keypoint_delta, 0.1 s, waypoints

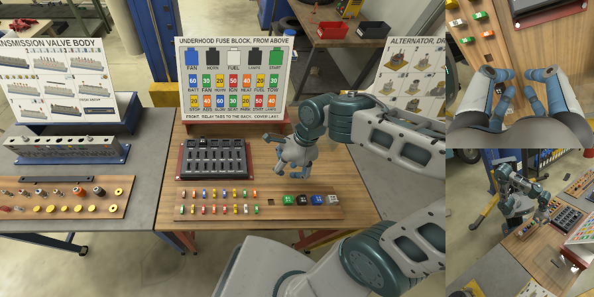R 220 563 321, 0 100 0, 85 0 52, 33, tips 0 -26 158, 26 0 157, 0 26 157, -25 0 157. Base. Head 29 54. Camera 680, 0 81 58, 100 0 0

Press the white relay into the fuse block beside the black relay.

R550499475500501510500501490t500500500i499500500m500500500r500500500 B500500500
